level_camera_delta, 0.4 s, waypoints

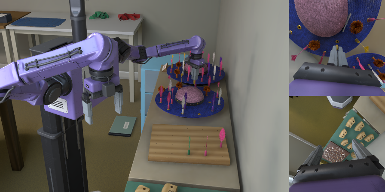R -121 526 912, 0 100 0, 79 0 61, 94. L 299 823 1861, 0 100 -1, -60 0 80, 6. Base. Camera 965, 0 45 89, 100 0 0

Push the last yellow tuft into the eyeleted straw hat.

R500501500500500500500 L500508502500500500494 B500500499
